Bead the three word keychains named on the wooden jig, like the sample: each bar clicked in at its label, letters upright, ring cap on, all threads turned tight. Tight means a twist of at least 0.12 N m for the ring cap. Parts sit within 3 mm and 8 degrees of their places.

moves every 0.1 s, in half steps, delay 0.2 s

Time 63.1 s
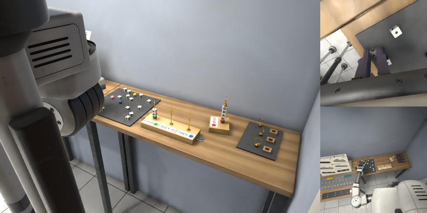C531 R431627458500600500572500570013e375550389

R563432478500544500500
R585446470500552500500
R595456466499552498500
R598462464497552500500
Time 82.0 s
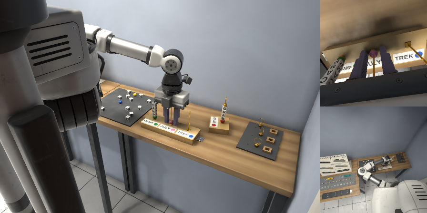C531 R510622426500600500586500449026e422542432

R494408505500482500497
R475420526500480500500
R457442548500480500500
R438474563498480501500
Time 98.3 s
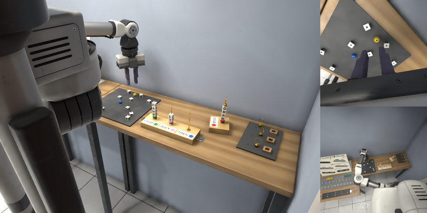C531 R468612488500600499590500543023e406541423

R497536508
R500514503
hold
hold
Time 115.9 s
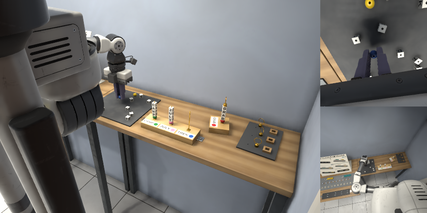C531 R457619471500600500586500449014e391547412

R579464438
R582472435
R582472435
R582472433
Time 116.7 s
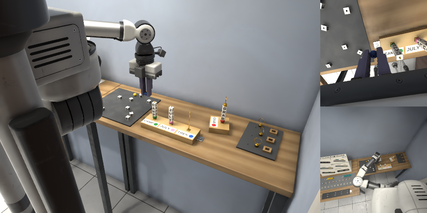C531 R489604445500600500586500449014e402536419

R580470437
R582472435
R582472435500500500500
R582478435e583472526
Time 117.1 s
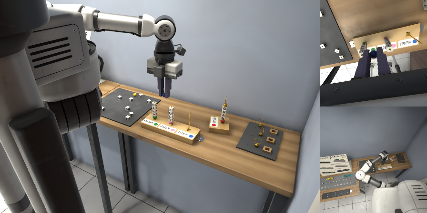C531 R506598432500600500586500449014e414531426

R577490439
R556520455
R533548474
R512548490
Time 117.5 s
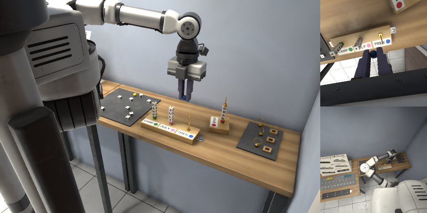C531 R522594419500600500586500449014e431526431

R503532497
R500520500
R500516500
R500510500
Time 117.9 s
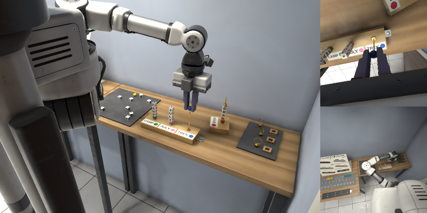C531 R525603417500600500586500449014e437529434

hold
hold
hold
R497528500
R497558500
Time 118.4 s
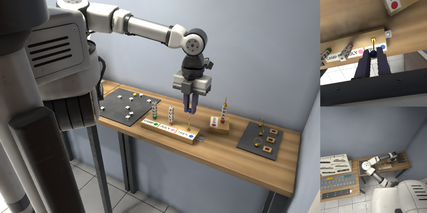C531 R525605417500600500586500449014e437531434

R499574498
R499572498
R499556498
R497536500500500500511
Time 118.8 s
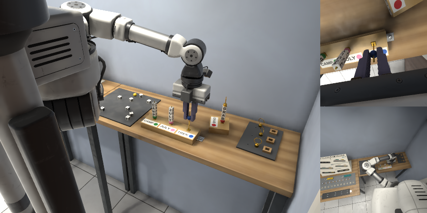C531 R525614417500600500586500449014e439535436

R497518500
hold
hold
R500500500
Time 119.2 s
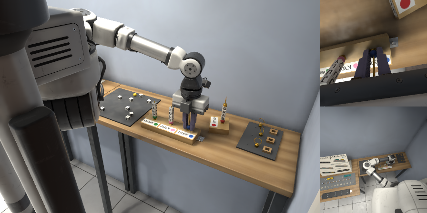C531 R525622417501600500586500449015e440539437

hold
hold
R500468500
R501434502
R498406504500502500500
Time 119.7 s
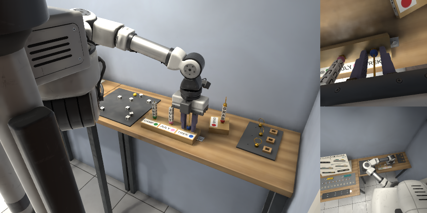C531 R525622417500600500586500449025e440539437

R493402511500504500497
R476422536500504500500
R458454565498504501500
R444490582498504501500
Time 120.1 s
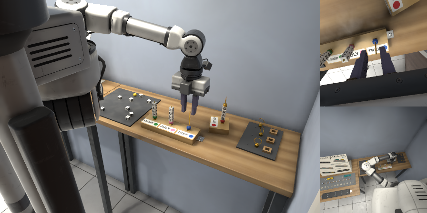C531 R524603418501600500585500448025e436531434

R441514588500504500500
R439528589500504500500
R441530588500504500500
R441530588
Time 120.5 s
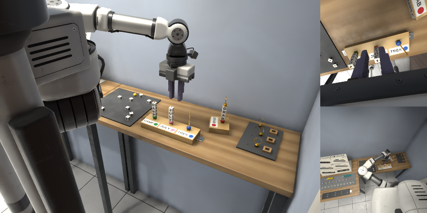C531 R512602435500600500584500445022e424531430

R441528588503504500500
R441528588
R441530588500504500500
R444540585500504500500
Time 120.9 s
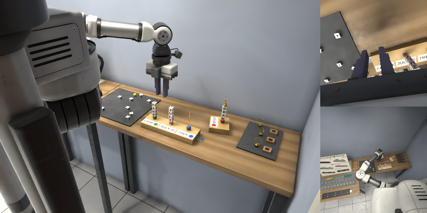C531 R500608454500600500582500443022e415537428

R449548576
R466556550501502502500
R482554526501502502500
R497536508
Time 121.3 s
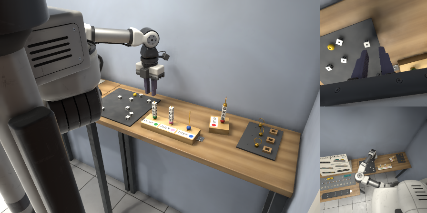C531 R489616470500600500581500441022e411543427

hold
hold
hold
hold
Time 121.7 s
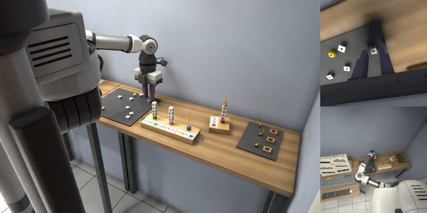C531 R488623472500600500580500440022e411547427

R500508500500498500500
R500516500
R500522500500498500500
R500522500
R500514500
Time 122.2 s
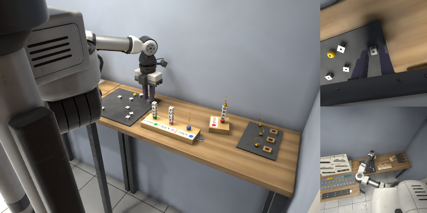C531 R488624472500600500581500441022e411548427

hold
R500500500
R500500500500500500478
hold
hold
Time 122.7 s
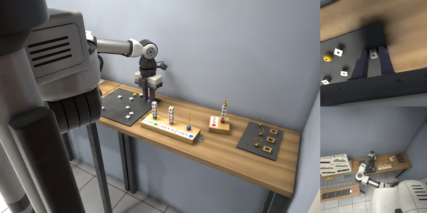C531 R488627472500600500581500441022e411549428

hold
hold
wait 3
R502468499
R506438492500498500500
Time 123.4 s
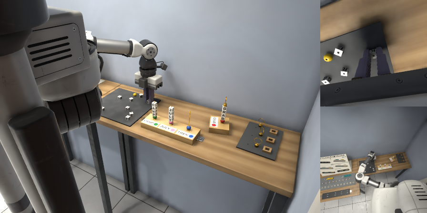C531 R488627472500600500581500441013e411549428

R519424470
R537430445500496500500
R550442426
R556456418499496498500
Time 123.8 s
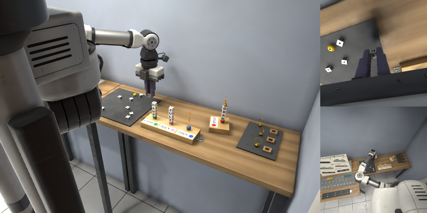C531 R490615468500600500582501442013e411544427

R558462414497496500500
R559462415
R558464414498496501500
R559464415500496500500
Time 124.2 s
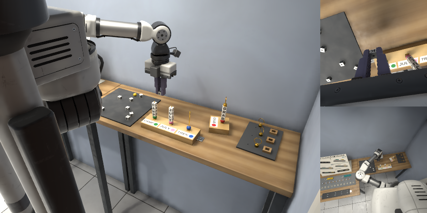C531 R502606451500600500583500445013e414537427

R558462414
R556462415499496498500
R558468414
R556478418498496501500e563472512
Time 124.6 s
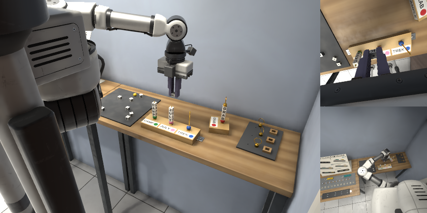C531 R514598433500600501584500447013e423531430

R543512439e554486511
R526542462500498500500
R511548482
R503532495
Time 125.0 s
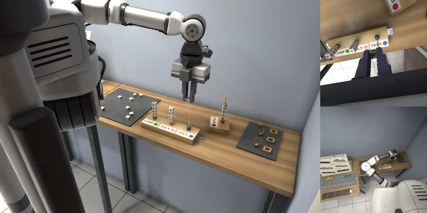C531 R524597418499600500586501449013e435525432

R500522500
R500518500
hold
R498504501
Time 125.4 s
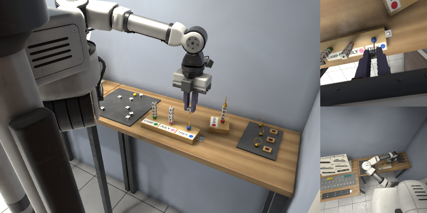C531 R525604417500600500586500449013e437529434

hold
hold
R500524500
R500548500
R500560500
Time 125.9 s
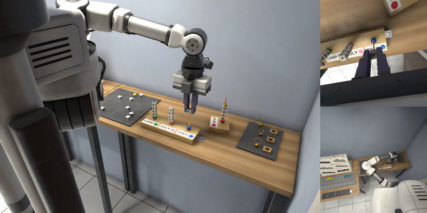C531 R525604417500600500586500449013e438529434

R500556500500500500500
R499544498
R499528498500500500513
R500512500
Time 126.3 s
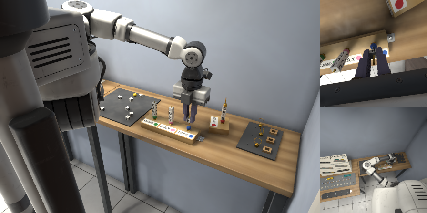C531 R525615417500600500586500449013e439534436

hold
hold
hold
hold
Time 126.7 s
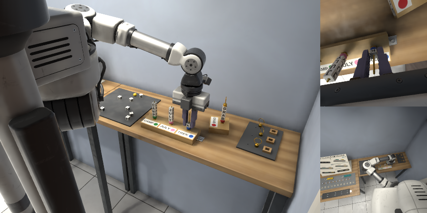C531 R525619417500600500586500449024e440536436

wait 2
R500468500500496500500
R498434501500490500500
R492408509500484500500
R484408521500478500497
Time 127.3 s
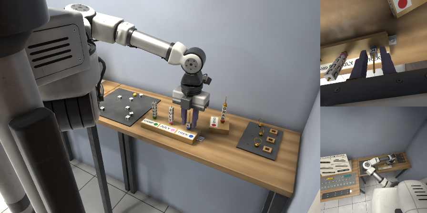C531 R525617417500600500586500450026e440535436

R466438550500476500500
R450476574500474500500
R439506589498474501500
R438520590500474500500
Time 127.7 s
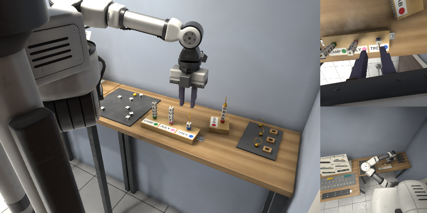C531 R522600422500600500593500462026e432527432

R438524590500476500500
R438524590500476500500
R438524590501476502500
R439524592501474502500
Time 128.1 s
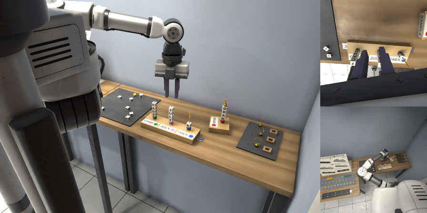C531 R509602440501600500598499480023e420530428

R438524590501474502500
R438522590500474500500
R439522589502476499500
R439524589503476500500
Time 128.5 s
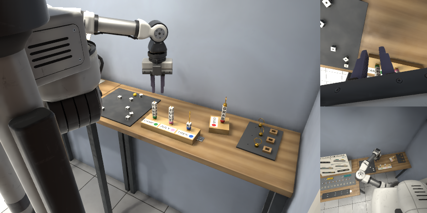C531 R496607459500600500600500498023e413534426

R439534586501476502500
R446542578500476500500
R465554551500480500500
R484554527501486502500
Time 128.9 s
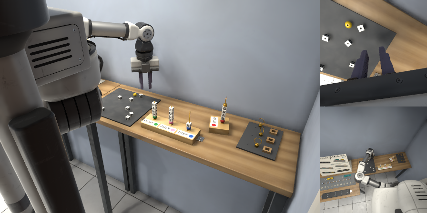C531 R483612478500600500599500516023e411538426

R497536508501492502500
hold
hold
R500500500
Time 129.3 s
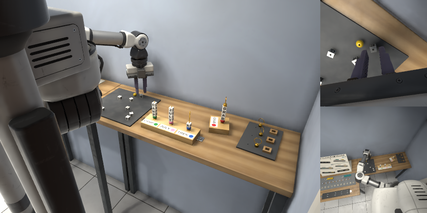C531 R478622485500600499596500526023e412544427

R500502500
R500510500500502500500
R500518497500504500500
R500522497500504500500
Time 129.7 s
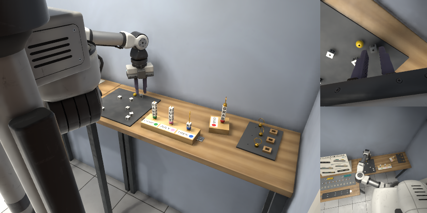C531 R478622485500600500596500527023e411544427

R500522500
R500514500
R500506500
hold
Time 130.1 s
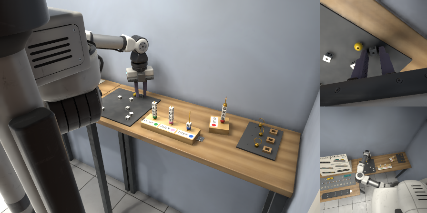C531 R478626485500600500597500525023e412546428

R500500500500500500477
hold
hold
hold
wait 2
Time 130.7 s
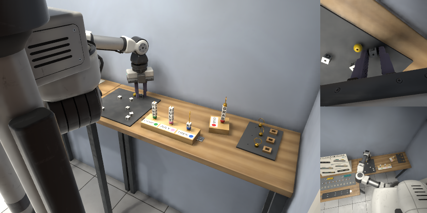C531 R478627485500600500597500525021e412547428

hold
hold
R502466499500504500500
R505434490500510500500
R523422465502516499500
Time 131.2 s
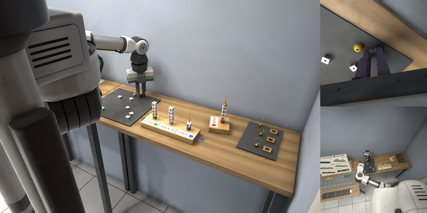C531 R478627485500600500597500524013e412547428

R540436439500522500500
R554450422500526500500
R561462414497528500500
R561468408497528500500
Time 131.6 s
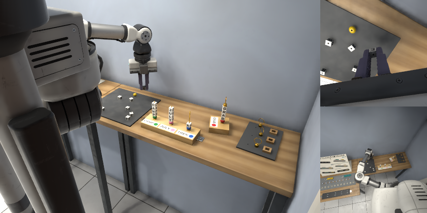C531 R484612476500600501599500512013e410539426

R561468408500526500500
R562468410500526500500
R562468410499528498500
R562468410499528498500e535474510
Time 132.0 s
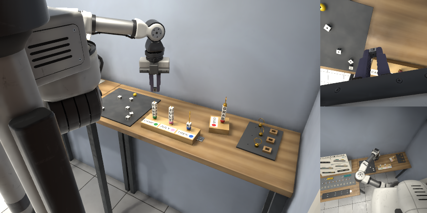C531 R496605457500600501600500492013e412533425

R559468410498526501500
R562468410498526501500
R562470410499528498500
R562472410499528498500e555502521
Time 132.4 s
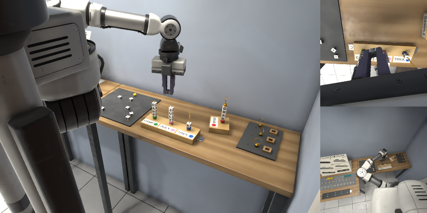C531 R509599439499600501596501473013e419528427

R559480412500526500500e560520527
R546512431500522500500e555530527
R530544456500518500500
R514548480499510498500
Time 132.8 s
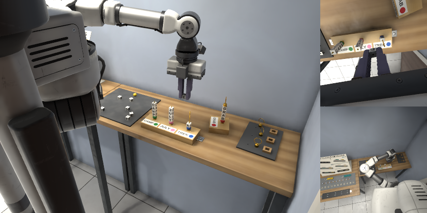C531 R522594420500600501589500455013e431528432

R505534493499504498500
R500522500
R500518500
R500512500
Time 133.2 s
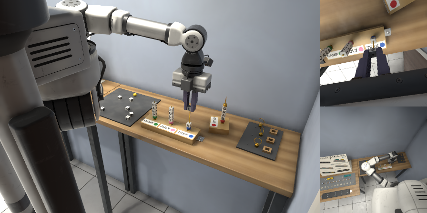C531 R524602416500600500586500449013e436533435

hold
hold
hold
R500530500
R500556500
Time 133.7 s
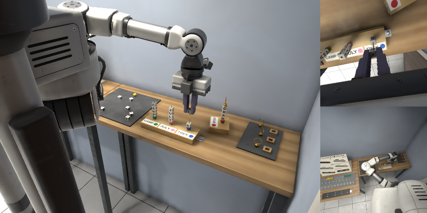C531 R525605416500600500586500449013e437534435

R500558500
R499538498500500500513
R499518498
hold
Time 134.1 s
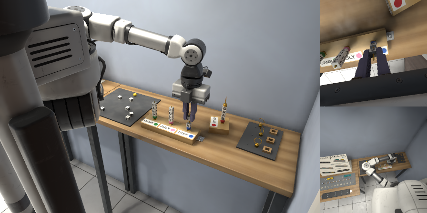C531 R525613416500600500586500449013e438538436

hold
hold
hold
hold
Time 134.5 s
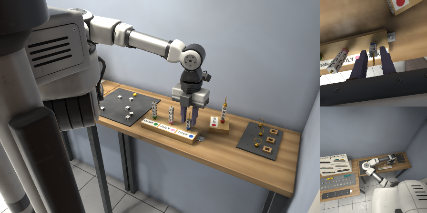C531 R524615416500600500586500449026e438539436

hold
R501468502500496500500
R498434504500488500497
R485416516500478500500
R469424532498472501500
R449456554498468501500
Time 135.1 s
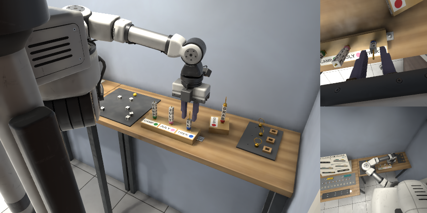C531 R524609416500600500588500453026e437536435

R435490572500466500500
R426512579500466500500
R424516581500468500500
R424518581501468502500
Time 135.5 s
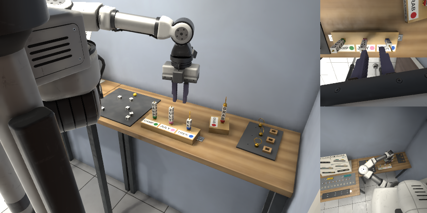C531 R515599426500600500596500473023e425531431

R425518578501466502500
R425518578500466500500
R426518579500466500500
R426518579500468500500
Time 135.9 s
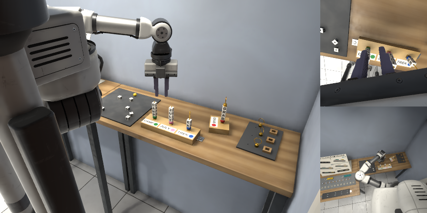C531 R499602443500600500600500496023e411533425

R426518579501468502500
R426520579501468502500
R427524578501466502500
R432542571500466500500
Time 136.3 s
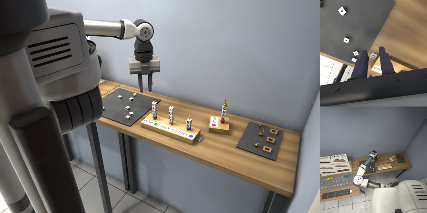C531 R484606460500600500598500520023e403536420

R443558559500468500500
R464566538500474500500
R484560519501482502500
R495536504
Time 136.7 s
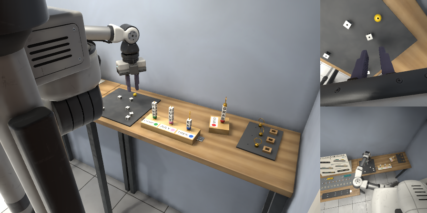C531 R470614474500600499590500543023e400541419

R500512500
hold
hold
R502508499
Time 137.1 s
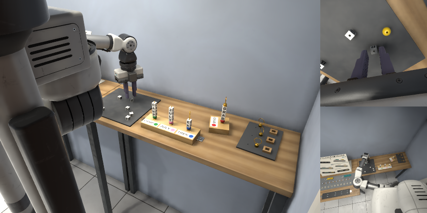C531 R467622477500600500587500550023e400545420

R503518500
R502524499
R500522500
R500514500
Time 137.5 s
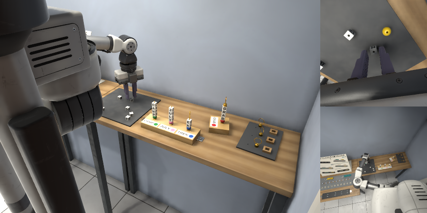C531 R468624477500600500587500550023e400546420

hold
hold
R500500500500498500477
hold
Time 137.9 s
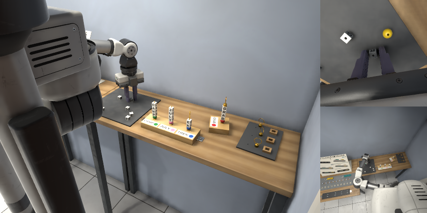C531 R468627477500600500587500550023e400548420

hold
hold
hold
hold
